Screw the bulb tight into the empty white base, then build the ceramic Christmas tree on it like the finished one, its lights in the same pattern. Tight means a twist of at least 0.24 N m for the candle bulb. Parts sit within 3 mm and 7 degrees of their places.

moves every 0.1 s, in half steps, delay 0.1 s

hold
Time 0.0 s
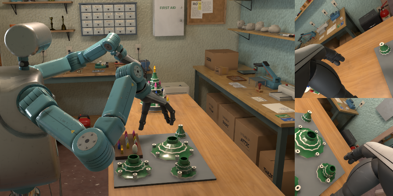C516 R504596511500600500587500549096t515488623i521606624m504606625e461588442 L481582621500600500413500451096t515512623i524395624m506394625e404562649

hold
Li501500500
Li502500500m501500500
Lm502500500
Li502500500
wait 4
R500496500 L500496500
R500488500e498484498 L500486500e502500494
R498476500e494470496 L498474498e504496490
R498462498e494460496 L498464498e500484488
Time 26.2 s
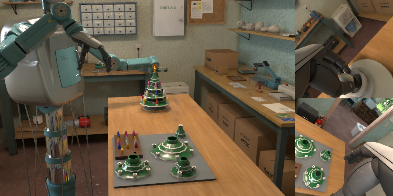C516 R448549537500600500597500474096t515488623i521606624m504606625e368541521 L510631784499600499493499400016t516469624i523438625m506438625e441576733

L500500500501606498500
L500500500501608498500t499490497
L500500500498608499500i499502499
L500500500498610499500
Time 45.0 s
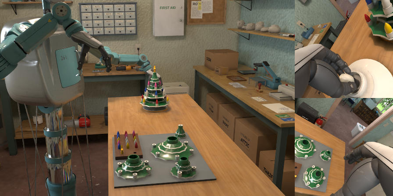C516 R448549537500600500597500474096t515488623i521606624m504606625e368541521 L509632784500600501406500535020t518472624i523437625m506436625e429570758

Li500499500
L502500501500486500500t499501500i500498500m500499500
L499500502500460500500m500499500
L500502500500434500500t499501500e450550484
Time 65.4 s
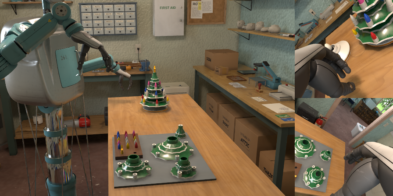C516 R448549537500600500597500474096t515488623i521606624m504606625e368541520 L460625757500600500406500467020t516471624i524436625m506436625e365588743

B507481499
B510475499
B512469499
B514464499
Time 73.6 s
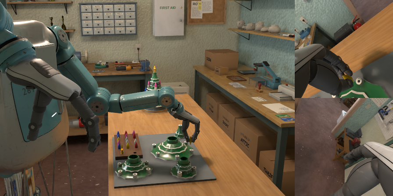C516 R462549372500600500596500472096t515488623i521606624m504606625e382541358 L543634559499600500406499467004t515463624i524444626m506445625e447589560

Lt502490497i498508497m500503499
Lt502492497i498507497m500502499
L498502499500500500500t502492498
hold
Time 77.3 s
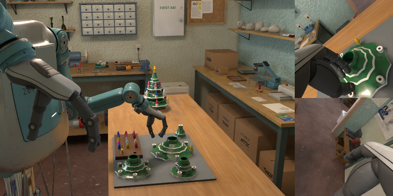C516 R462549372500600500596500472096t515488623i521606624m504606625e382541358 L503629566501600500406501467020t515471624i524436625m506436625e413597570

L396522519
L427524513
L458520508
L483512504
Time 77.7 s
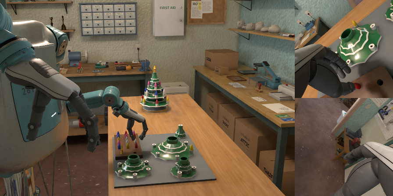C516 R462549372500600500596500472096t515488623i521606624m504606625e382541358 L484634570500600500406500467020t515471624i524436625m506436625e390594572

hold
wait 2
L500500500
L500502500
L500516500
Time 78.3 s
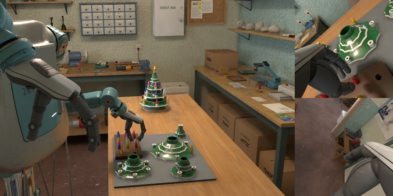C516 R462549372500600500596500472096t515488623i521606624m504606625e382541358 L483635570500600500406500467020t515471624i524436625m506436625e388593572

L501530498e499496508
L501536498e500496511
L500532500
L500520500
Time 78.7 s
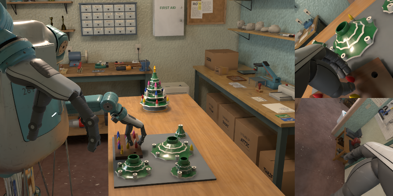C516 R462549372500600500596500472096t515488623i521606624m504606625e382541358 L483641570500600500406500467020t515471624i524436625m506436625e388593573

L500508500
hold
Lt500497500i500503500m500503500
Lt500494500i500505500m500505500
Lm500505500
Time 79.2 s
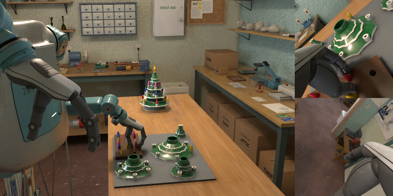C516 R462549372500600500596500472096t515488623i521606624m504606625e382541358 L483642570500600500406500467019t515470624i524436625m506436625e388593573

Lt500495500i500505500m500505500
Lt500495500i500505500m500505500
Lt500495500i500505500m500505500
Lt500500499i499500500m500505500
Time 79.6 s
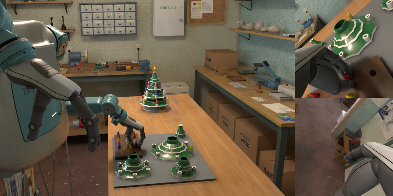C516 R462549372500600500596500472096t515488623i521606624m504606625e382541358 L483642570500600500406500467007t515464625i524442626m506443626e388593573

Lt500496499i499503499m500501499
Lt501491497i498505498m500503498
Lt501489497i499506498
L498498499i499506498m500504498
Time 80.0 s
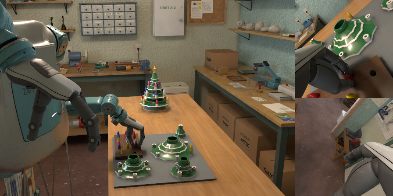C516 R462549372500600500596500472096t515488623i521606624m504606625e382541358 L483642570500600500406500467005t515463625i524442626m506444626e388593573

L498484499t501491497
L503468499
L514460493
L528462484
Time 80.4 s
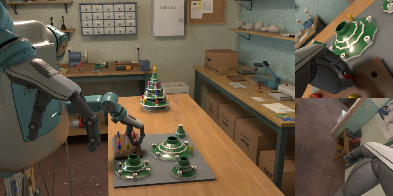C516 R462549372500600500596500472096t515488623i521606624m504606625e382541358 L483639570500600500406500467004t515463624i524442626m506445625e388593573

L554470470
L576478458
L588486450
L591492449
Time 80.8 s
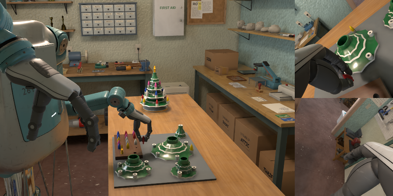C516 R462549372500600500596500472096t515488623i521606624m504606625e382541358 L494633564500600500406500467004t515463624i524442626m506445625e400596571

L591498449
L591502449
L588506450t501490497i498507498
L580512453t501488496i498508497m499505497e577488467
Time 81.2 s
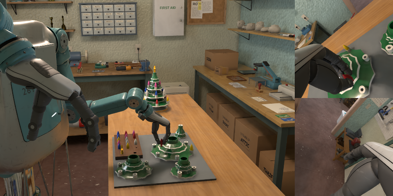C516 R462549372500600500596500472096t515488623i521606624m504606625e382541358 L513632553500600500406500467004t515463624i524442626m506445625e420598562

L558520466e554488486
L534522482e530492495
L514516493
L503506497
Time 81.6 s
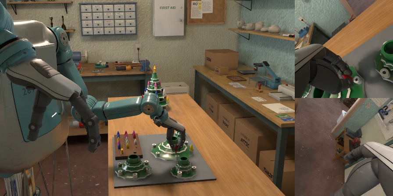C516 R462549372500600500596500472096t515488623i521606624m504606625e382541358 L526636546500600500406500467003t515462624i524443626m506446624e433596558

hold
hold
hold
L500504500
L500508500
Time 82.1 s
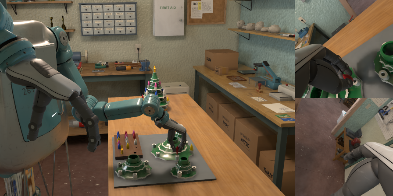C516 R462549372500600500596500472096t515488623i521606624m504606625e382541358 L527636545500600500406500467003t515462624i524443626m505446624e433596557

L500512500
L500512500
L500510500
L500510500t502488496i498508497m501503499
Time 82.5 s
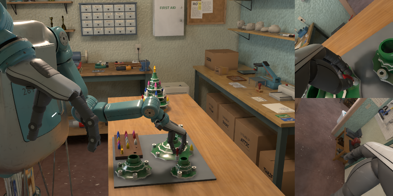C516 R462549372500600500596500472096t515488623i521606624m504606625e382541358 L527639545500600500406500467003t515462624i524443626m505446624e433596557

L500512500
L500510500
L500506500t501492498i499507498m500502500
Lm500502499
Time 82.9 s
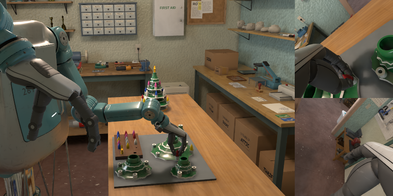C516 R462549372500600500596500472096t515488623i521606624m504606625e382541358 L527641545500600500406500467003t515462624i524443626m506445625e433596557

hold
Lt501491497i498506498
Lt501493498i498505498m500502499
Lt500498500i500502500m500501500
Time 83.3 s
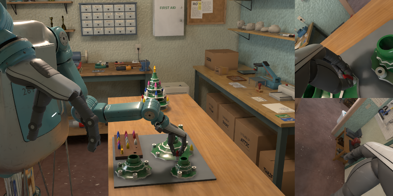C516 R462549372500600500596500472096t515488623i521606624m504606625e382541358 L527641545500600500406500467004t515463624i524443626m507445625e433596557

Lt500501500i501500500m500499500
Lt500501500i500499500
Lt500502500i500498500m500498500
Lt500502500i499497500m500497500
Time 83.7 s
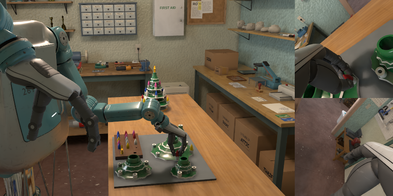C516 R462549372500600500596500472096t515488623i521606624m504606625e382541358 L527641545500600500406500467007t515464625i525441626m507444625e433596557

Lt500506499i500494499m500493500
Li499495499m500492500
Lt500505500m500495500
hold
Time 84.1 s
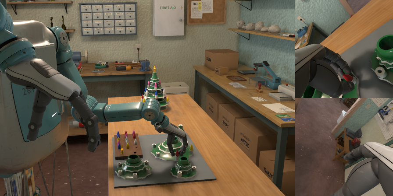C516 R462549372500600500596500472096t515488623i521606624m504606625e382541358 L527641545500600500406500467018t515469624i524436625m507437625e433596557

L500496500
L500478500t501500500
L498458504
L488450514
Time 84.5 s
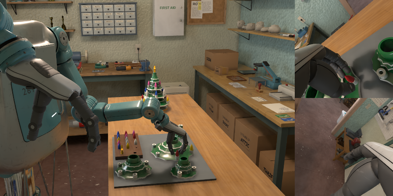C516 R462549372500600500596500472096t515488623i521606624m504606625e382541358 L526638545500600500406500467021t515471624i524435625m507436625e433596557

L473456528
L453468550
L438480571
L427492580
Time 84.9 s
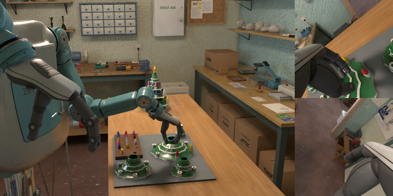C516 R462549372500600500596500472096t515488623i521606624m504606625e382541358 L519630553500600500406500467020t515471624i524435625m507436625e428596562

L424498583
L424504583
L427508582
L427510582
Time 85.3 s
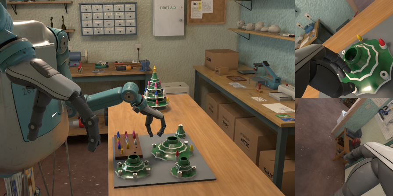C516 R462549372500600500596500472096t515488623i521606624m504606625e382541358 L503629571500600500406500467020t515471624i524435625m507436625e411596574

L425512581e417468548
L425514581
L430516579
L442518565
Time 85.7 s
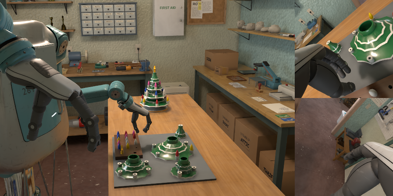C516 R462549372500600500596500472096t515488623i521606624m504606625e382541358 L487632588500600500406500467020t515471624i524435625m507436625e394589584

L457516547
L477510525
hold
hold
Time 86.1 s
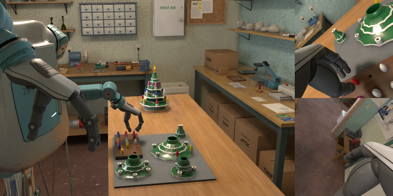C516 R462549372500600500596500472096t515488623i521606624m504606625e382541358 L480635597500600500406500467020t515471624i524435625m507436625e384584587

hold
hold
hold
L500502500
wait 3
